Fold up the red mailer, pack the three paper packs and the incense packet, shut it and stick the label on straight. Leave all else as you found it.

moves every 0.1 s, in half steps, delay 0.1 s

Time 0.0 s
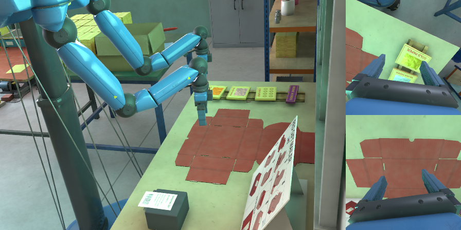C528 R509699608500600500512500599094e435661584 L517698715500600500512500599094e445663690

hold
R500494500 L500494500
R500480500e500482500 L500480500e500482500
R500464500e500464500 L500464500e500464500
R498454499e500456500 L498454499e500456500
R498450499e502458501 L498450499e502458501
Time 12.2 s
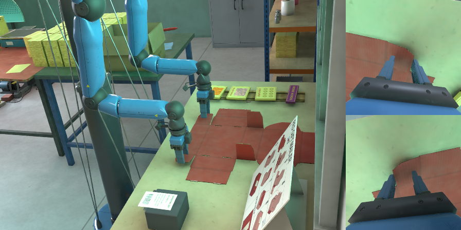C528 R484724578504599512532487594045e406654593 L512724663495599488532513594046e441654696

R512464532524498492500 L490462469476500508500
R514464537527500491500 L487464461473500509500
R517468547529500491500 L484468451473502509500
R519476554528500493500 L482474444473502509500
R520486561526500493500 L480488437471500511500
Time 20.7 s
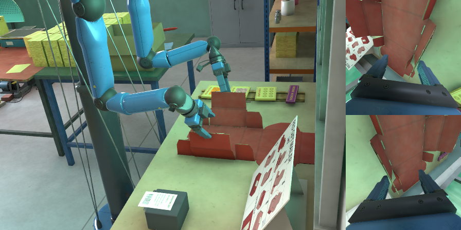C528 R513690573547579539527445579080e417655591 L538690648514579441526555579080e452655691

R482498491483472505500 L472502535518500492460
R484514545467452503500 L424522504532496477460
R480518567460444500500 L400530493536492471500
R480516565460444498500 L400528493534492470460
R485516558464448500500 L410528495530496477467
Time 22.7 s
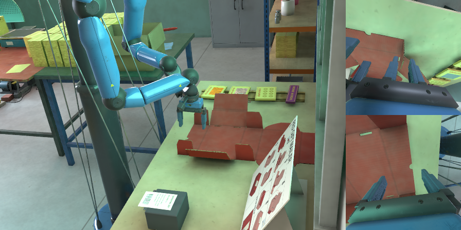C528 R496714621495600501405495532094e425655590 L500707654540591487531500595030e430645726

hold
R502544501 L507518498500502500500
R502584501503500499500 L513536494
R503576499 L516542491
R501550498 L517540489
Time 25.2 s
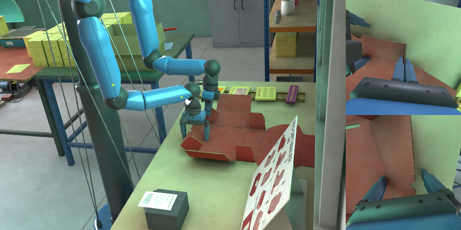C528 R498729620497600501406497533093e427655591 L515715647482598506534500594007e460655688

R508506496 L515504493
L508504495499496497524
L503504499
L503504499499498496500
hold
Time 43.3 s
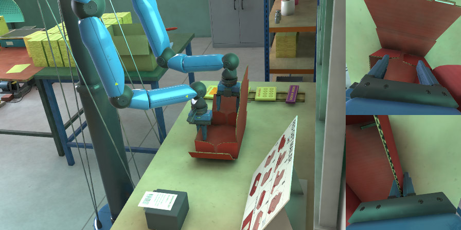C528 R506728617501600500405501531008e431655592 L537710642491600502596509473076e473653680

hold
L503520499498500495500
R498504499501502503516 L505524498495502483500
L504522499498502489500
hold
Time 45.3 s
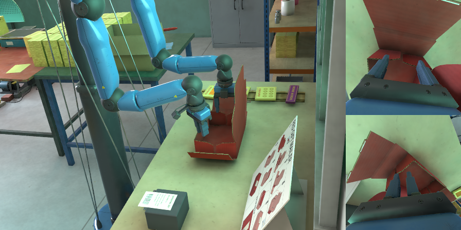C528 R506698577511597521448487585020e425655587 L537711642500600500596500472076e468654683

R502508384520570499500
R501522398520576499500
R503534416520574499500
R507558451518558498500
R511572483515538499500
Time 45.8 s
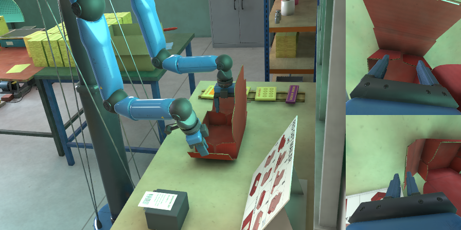C528 R506701548529592527510469595020e428655583 L537711642500600500596500472076e468654683

R508550496509520499500
R504518499
hold
hold
hold
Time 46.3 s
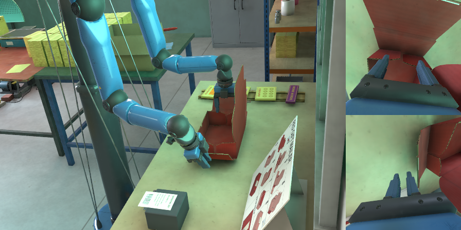C528 R507711546536589528526462589020e427655583 L537711642500600500596500472076e468654683

hold
R506502500
R509502499
hold
R504502499
hold
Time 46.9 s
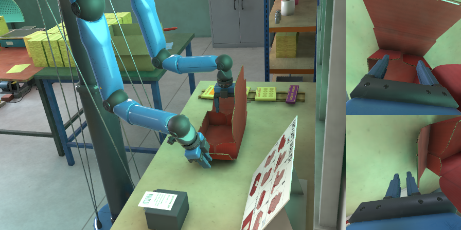C528 R507711546535589528526462589020e428655583 L537711642500600500596500472076e468654683

hold
R504506523516500497540
R507508550532500493540
R514502561538500488540
R520496569538500488540
R524494579532500493532
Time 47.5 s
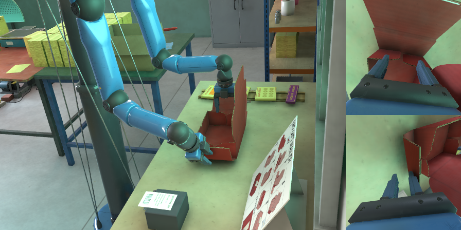C528 R509712556541578547523441578037e428655582 L537711642500600500596500472076e468654683

R529492585524500494500
R527496584514500497500
R526500580
R522504568498500499500
R520504556494500500495
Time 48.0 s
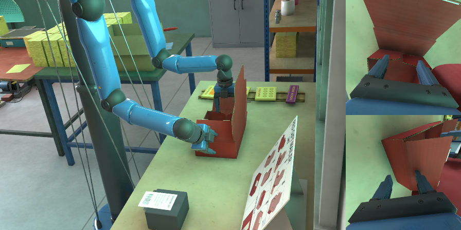C528 R516710578544569558521430568061e425655586 L537711642500600500596499472076e468654683

R515516540483502505500
R510526519470502506488
R504532506459504506500
R502536501455504507483
R501538496449504505500
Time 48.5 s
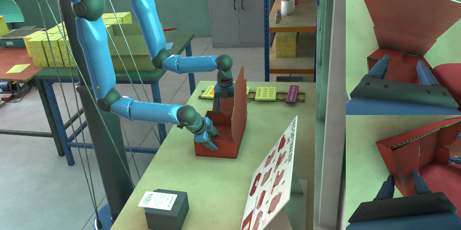C528 R518715585542583537525450583045e420656589 L537711642500600500596500472076e469654683

R501542496447504504490
R503534492451504501491
R501532492458502499490
R497526484464502500467
R492520480471500502500
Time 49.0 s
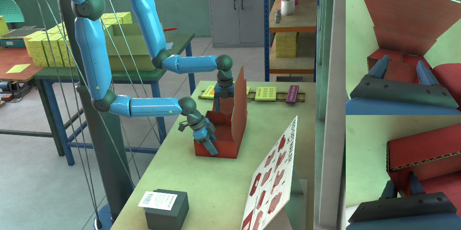C528 R517724584541591496528491595034e415655589 L537711642500600499596500472076e469654683

R492510480470500506500
R491506478468500512500
R494500483475500510500
R497492490
R499494491
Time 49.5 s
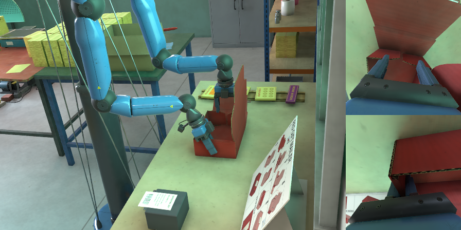C528 R516723581539590480528509595015e416655588 L537711642500600500596500472076e469654683

R497500490490500505500
hold
hold
R498520495492500505507
R497534497
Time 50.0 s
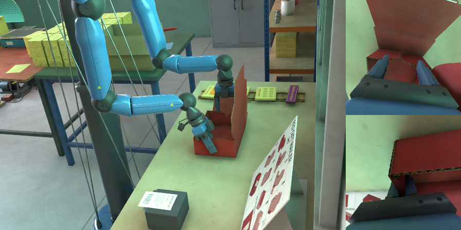C528 R516722581538590479529510595015e415655588 L537711642500600500596500472076e469654683

R496538499
R496544499489502507507 L497518501
R497550497490502505507 L499508502
R498544499497500503510 L499498502
R499542502506500500500 L500484500
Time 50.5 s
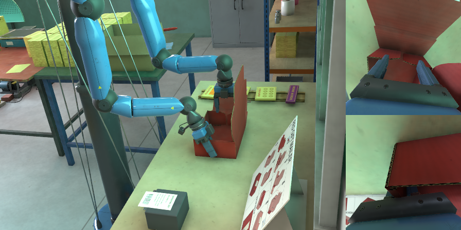C528 R516727581538590479529510595025e417655588 L536711642500600500596500471076e469654683

R502538505517502494500 L503474503499494502497
R502536501514502492500 L507472532490466505500
R501534496 L511474564481436510500
R502522494496502494497 L510476576478424513500
R502512494 L510476576478422513497
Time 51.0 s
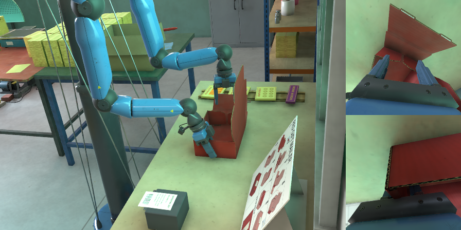C528 R516728583538592489528500596028e417655589 L537704652496599489600504505073e466655686

R502510494 L512476572479422511500
R502512494498502493497 L514480573479424511497
R501512496499502496497 L523494577481424512500
L534512576481422510497
L541526568482420508500
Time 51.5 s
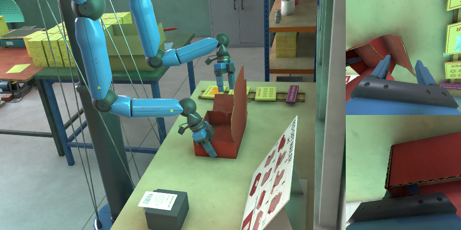C528 R516727583539592488529500596022e416655589 L541700673502594467569523569064e461655691

L540540559484424509497
L526572529486450508500
L511596500490478505497
R501514496499500497497 L502566490495492502500
L500524494500498500497
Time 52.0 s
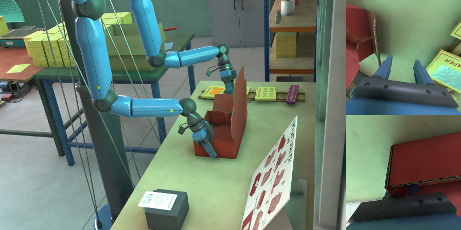C528 R516727583539591488529500596022e416655589 L548717683513590457527538588058e462655692

hold
L501502498501502498497
hold
L503502499500500500497
hold
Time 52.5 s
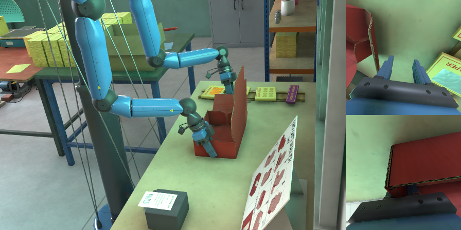C528 R516727583539591488529501596019e416655589 L548717682514589457528538588049e462655692

L501500498502500501497
hold
L503502499500500500497
L503502499
L503500499500500500497
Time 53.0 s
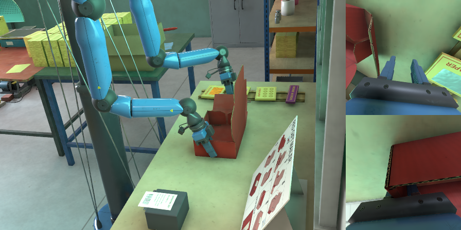C528 R516727583539591488529500596019e416655589 L548718682514590458527537589043e462655692

hold
L501502498500500500497
hold
L503500499499500502497
L503500499
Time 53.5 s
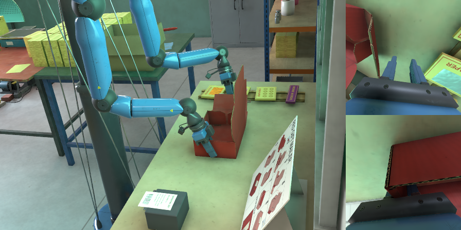C528 R516727583539591488529500596019e416655589 L548718682514589458527537589034e462655692

L503502499500500500497
hold
L501500498502500501497
hold
L503502499500500500497
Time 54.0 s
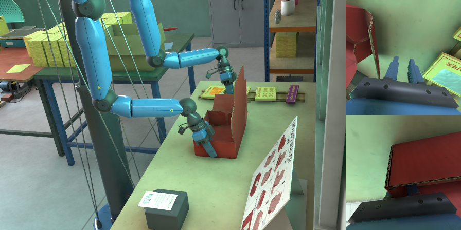C528 R516727583539591488529500596019e416655589 L548717682514590458527537589028e462655692

L503502499
L503500499500500500497
L494490475490502503537
L482474434476502508500
L477468413465502513500
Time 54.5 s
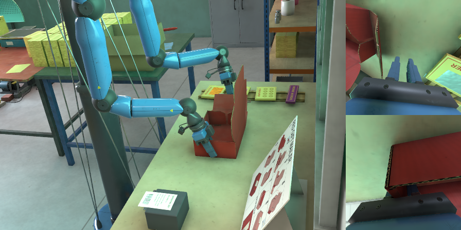C528 R516727583539591488529500596019e416655589 L547716678512587453527543586022e462655692

L478476420461500513500
L481486425464500510500
L478490420471500509500
L476494415481500506500
L475498416
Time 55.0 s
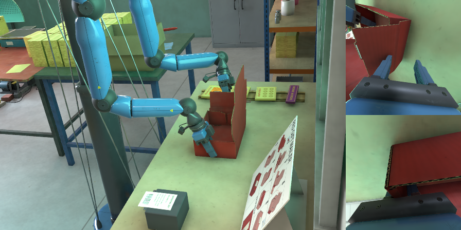C528 R516727583539591488529501596019e416655589 L540710656504570429522569569062e460655691

L477500423
L481502436503500499500
L486510452510500497495
L493520472522500491500
L497530486533498484488
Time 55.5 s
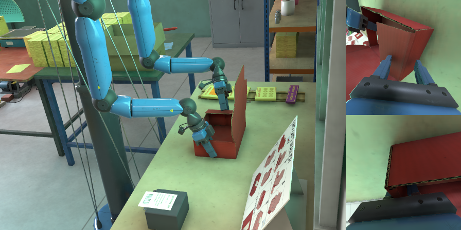C528 R516727582539591488529501596020e416655589 L534711639505572431523566572062e454656691

L500536494538496482500
L502538501544494478481
L503536503548494473500
L503538503544496473490
L505532508539498474500
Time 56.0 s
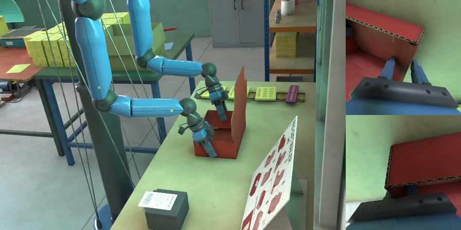C528 R516727582539591488529501596020e416655589 L534720638525590465529527592038e449655694

L503530510532500477490
L504524518525500484466
L504520523526500488500
L505518527536498490500
L506512530537498492500
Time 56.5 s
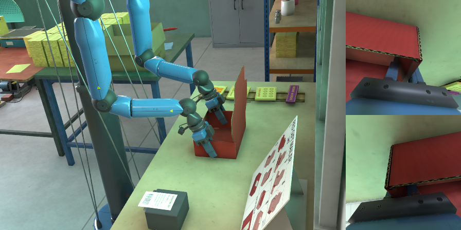C528 R516727582539591488530500596019e416655588 L534723639541590486532500595028e448655696

L505504527
L503502520
hold
hold
hold
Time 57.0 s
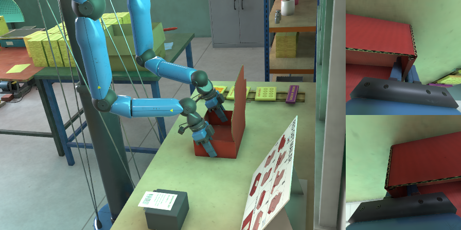C528 R516727583539591488529501596019e416655589 L534722643543590494530491595015e449655696

hold
L504522508511500500507
L501536509
L501548509
L501556509511498500507
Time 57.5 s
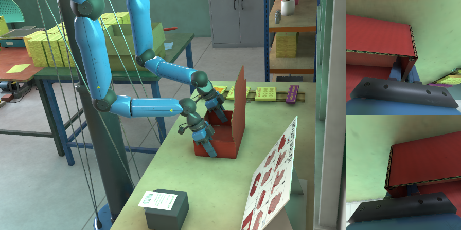C528 R516727583539591488529500596020e416655589 L534723643544590495530490595017e449655696

L501550509
L501544504504500501510
L499542502494500504500
L501538496481500506500
L504536499485498501500
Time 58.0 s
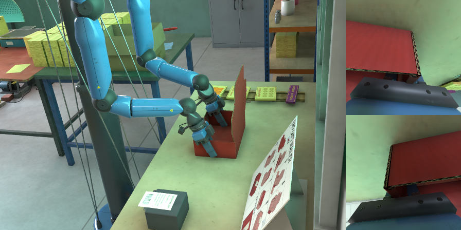C528 R516727583539591487530501596020e416655589 L534728642540591491531496595029e450655695

L507532505
L506522507498498495497
L506512507
L507510505498500493500
hold
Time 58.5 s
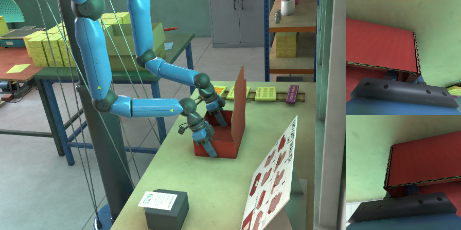C528 R516727583538591487530501595020e416656588 L533727642538592488530500595027e450655695

L505512504498502495497
hold
hold
L502514505498500499500
hold
hold
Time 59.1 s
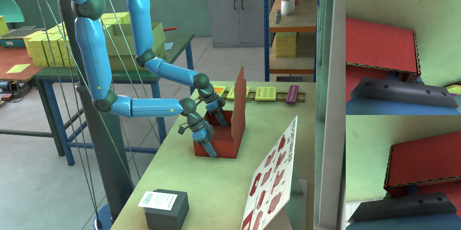C528 R516727583539591487530501595020e416655589 L534727642540591488530500595023e449655695

R501498498501498496516 L503498503499502497514
R498476499 L502478505
R491436501 L493438506
R482400504 L483402506
R474388501 L479390511
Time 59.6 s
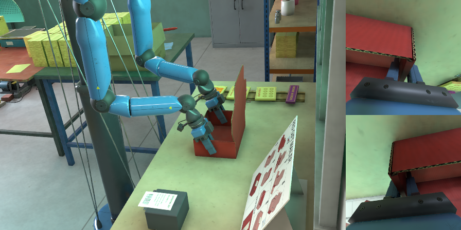C528 R515720582539591488529500596019e412655588 L534721643540591488530500595032e447655697

R472392490500502500500 L484394515496500501540
R468412454500510500500 L495422519480502508540
R465434421500518500500 L509448522465504515540
R464446406500520500500 L518458526457506518529
R462450401499520502500 L519462530453506517500
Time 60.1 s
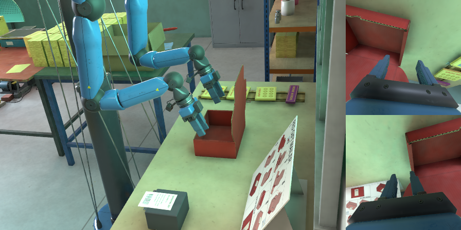C528 R506694574540591485536500593036e405654590 L531696647535590474531515594077e440654699

R460452400499520502500 L520462533453506517500
R460450398498522499500 L520462533453506517500
R460452398497522501500 L520460533453508517500
R460452398499522502500 L519458535453508517500
R462450399499520502500 L521458535453506517500
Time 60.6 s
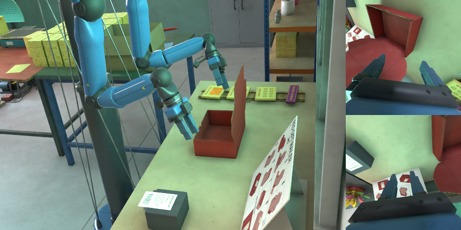C528 R495680546536591478553500585036e409654595 L536685656517573434531560574094e447655690

R462450399499520502500 L521458535455506518500
R459452398500522500500 L520456537455508518500
R460454405498520499500 L519460535456506516500
R475470440497512501500 L511476521472504511500
L502492507
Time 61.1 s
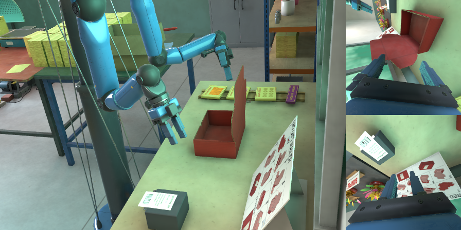C528 R485667519531591472568499573036e422656588 L542673666503539408522590538094e465655694

hold
L498500499
hold
R501500498
R501500498
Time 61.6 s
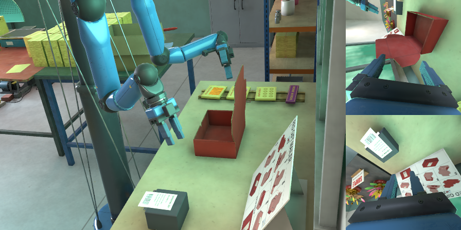C528 R483666517530591471569500572036e423655586 L542672667501536407520591535094e466655695

hold
L499500502
hold
hold
hold
B500502501
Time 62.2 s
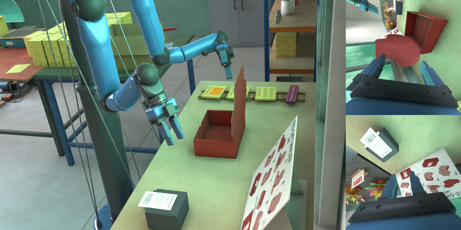C528 R484666517530591470569500572036e423655586 L542672667501536407520591535094e466655695

B498507502
B495514503
B492522505
B490529507
B488534509
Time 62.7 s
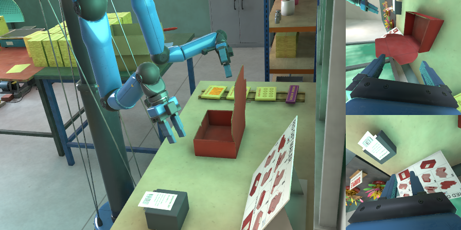C528 R485667522530591471569500573036e424655592 L542672674502536407520591536094e466655702

B486539510
B485542510
B485544511
B484545512
B484545511
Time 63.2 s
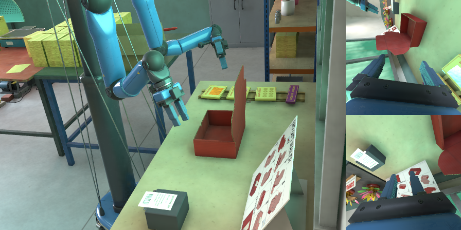C528 R489666549531591472566500575036e425655616 L540672703506536407518591536094e463655727

B485543510
B486540510
B487537510
B489532508
B491525506
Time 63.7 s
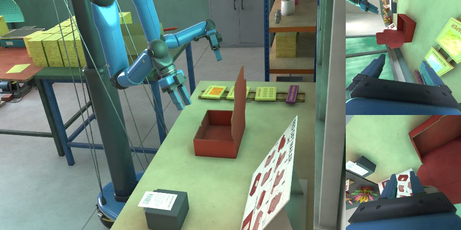C528 R492666578533591473563501578036e426655641 L537672733510535407517591537094e459655753

B493518505
B496511503
hold
hold
hold
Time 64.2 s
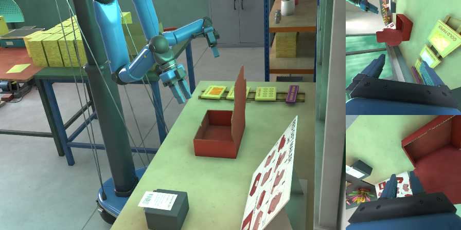C528 R493666588533591473562501579036e426655650 L535672744511535407516592537094e457655763

hold
hold
hold
hold
hold
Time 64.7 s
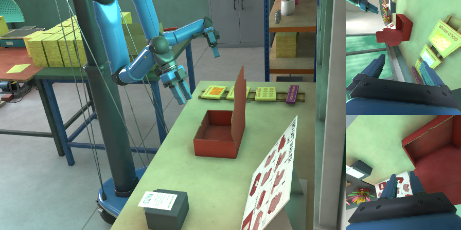C528 R493666587533591474562500579036e426655650 L536672744511536407516591537094e457655763

hold
R501502498
R500508500e500508500 L500508500e500508500
R499520502e500522500 L499522502e500522500
R499532502e500536500 L499534502e500536500
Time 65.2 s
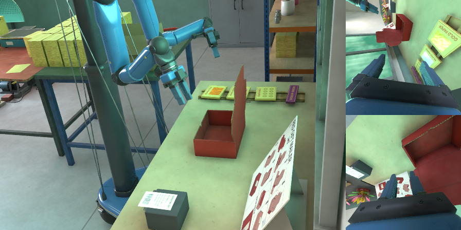C528 R493667587533591474562500579036e426656650 L536673743511536407516591537094e457655763

R500544500e499542502 L500544500e500542500
R500554500e494542504 L501552498e500542500
R500548500e497540503 L501548498e500540500
R501538498e500540500 L500540500e500540500
R500536500e501540498 L499536502e500540500
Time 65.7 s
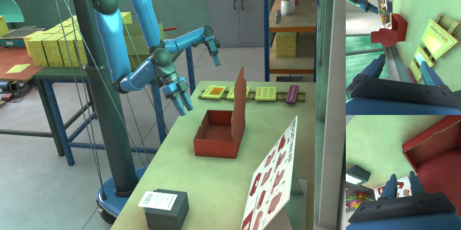C528 R493679587533591474562500579036e425667651 L536686743511536407516591537094e457666763

R500540500e500540500 L499540502e500540500
R500540500e500540500 L500540500e500540500
R500540500e500540500 L500540500e500540500
R498538499e500540500 L498538499e500540500
R498536499e501540498 L498536499e500540500
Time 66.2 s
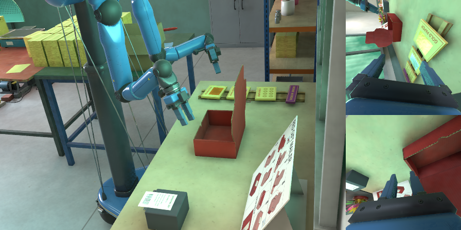C528 R493691587533591474562500579036e425678651 L536697744511536407516591537094e457677763

R500536500e503540499 L500536500e500540500
R500530500e504540495 L500530500e500540500
R500516500e506528496 L500516500e500528500
hold
hold
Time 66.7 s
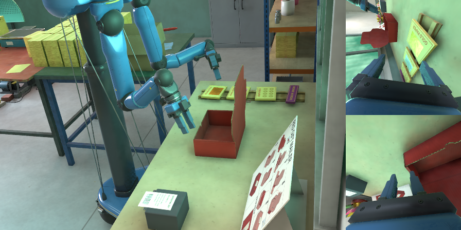C528 R493699587533591474562500579036e426689650 L536705744511536407516591537094e457688763

hold
hold
hold
L507532494499490496500
L513558488496482492500
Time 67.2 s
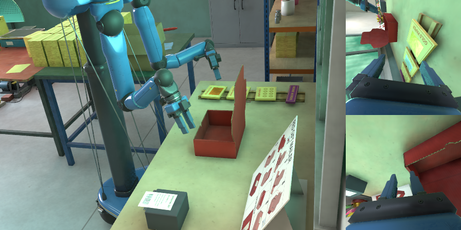C528 R493699587533591474562500579036e426688650 L536705744511536407516591537094e457688763

L507552481496484494500
L500534477499490496500
L493518472501494498500
L489506472
L492500482
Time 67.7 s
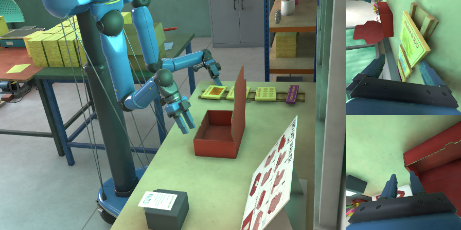C528 R493699587533591474562500579036e426688650 L537716738523533409516591537094e450688759

hold
hold
L500500500498500499460
L500500500498500499460
L500500500500500500460
